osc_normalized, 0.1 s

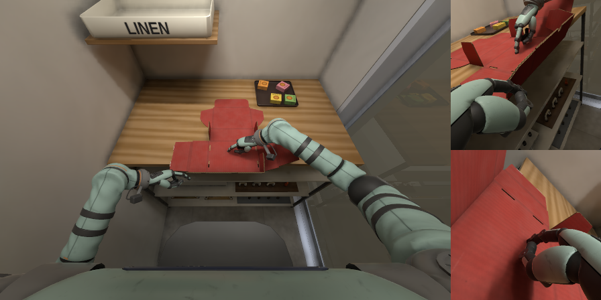R 462 -71 822, 2 8 -100, 28 96 8, 0, tips 27 66 79, 24 96 100, 5 34 53. L 295 174 841, -29 -41 -87, -82 57 1, 0, tips 28 -66 79, 24 -92 102, 4 -34 54. Base. Head 0 52. Camera 108 -1 1390, 54 0 -84, 0 -100 0

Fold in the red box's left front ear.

[0.004, -0.002, -0.003, 0.000, 0.000, 0.000, 1.00, 0.000, 0.000, 0.000, 0.000, 0.000, 0.000, 0.000, 0.000, 0.000, 0.009, -0.011, -0.006, -0.002, 0.003, 0.001, 1.00, 0.000, 0.000, 0.000, 0.000, 0.000, 0.000, 0.000, 0.000, 0.000, 0.000, 0.000, 0.000, 0.000, 0.000]
